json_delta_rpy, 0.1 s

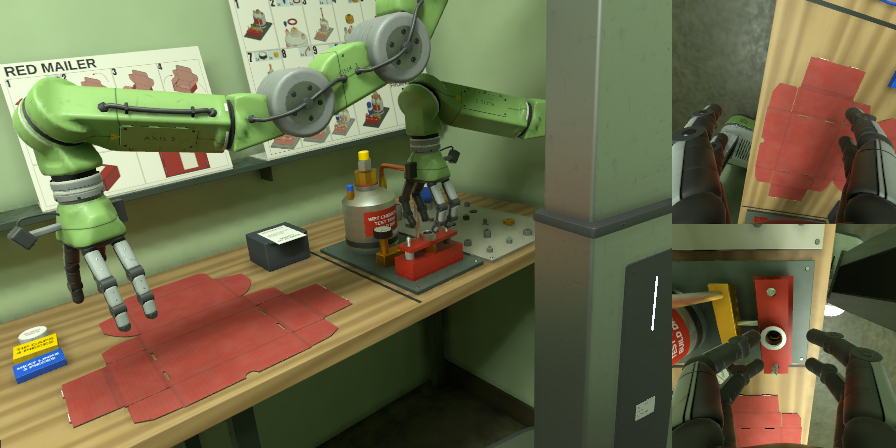R 211 152 113, 0 0 -100, -98 -21 0, 48, tips 19 -32 146, 18 32 147, -18 32 147, -18 -32 147. L 72 763 179, 0 0 -100, 92 40 0, 126, tips 18 74 147, 18 -74 147, -18 -74 147, -18 74 147. Base. Camera -633 701 458, 88 -35 -31, -41 -91 -12

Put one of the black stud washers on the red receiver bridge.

{}
